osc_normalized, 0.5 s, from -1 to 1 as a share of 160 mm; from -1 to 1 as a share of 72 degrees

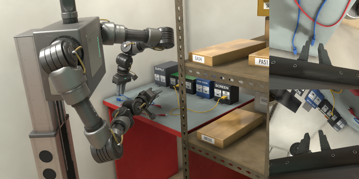R 369 237 139, 54 84 1, -51 33 -80, 26. L 130 506 55, -23 11 -97, -63 -77 6, 24. Base. Camera 449 -1301 698, -12 94 -32, 99 10 -9

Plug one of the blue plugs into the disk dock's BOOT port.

[0.000, 0.000, 0.000, 0.000, 0.000, 0.000, 0.54, -0.042, 0.032, -0.204, 0.000, 0.000, -0.007, 0.57, 0.000, 0.000, 0.000]
